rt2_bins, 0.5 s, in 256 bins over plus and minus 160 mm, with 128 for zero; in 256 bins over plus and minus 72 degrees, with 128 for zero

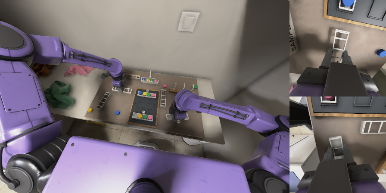R 339 -134 64, 0 0 -100, 98 18 0, 35. L 492 233 62, 0 0 -100, -100 3 0, 35. Base. Head 9 59. Camera 117 10 629, 51 8 -86, 15 -99 0

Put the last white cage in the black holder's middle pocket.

0 141 161 137 127 127 202 170 128 128 128 128 128 128 176 128 128 128 128 128
